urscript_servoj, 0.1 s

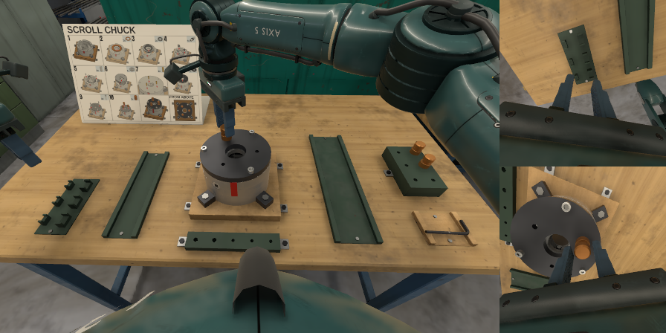R joints 102 -6 -100 54 -74 88 116, 520 69 1022, -1 0 -100, 84 54 -1, 32. L joints 80 79 -69 101 -90 101 -8, 409 443 1027, 1 0 -100, -49 -87 -1, 29. Torso joints 404. Base. Head 2 47. Camera 109 2 1331, 68 2 -73, 3 -100 0
servoj([1.7718, -0.1036, -1.7464, 0.9476, -1.2872, 1.5385, 2.0274]) # right
rq_move(182) # right
servoj([1.4036, 1.3872, -1.2018, 1.7615, -1.5687, 1.7661, -0.1451]) # left
rq_move(188) # left
set_torso([0.404])
set_base([0.000, 0.000, 0.0000])
set_head([0.0280, 0.8201])

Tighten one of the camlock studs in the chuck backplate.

servoj([1.7578, -0.1010, -1.7183, 0.9513, -1.3213, 1.5549, 1.5324]) # right
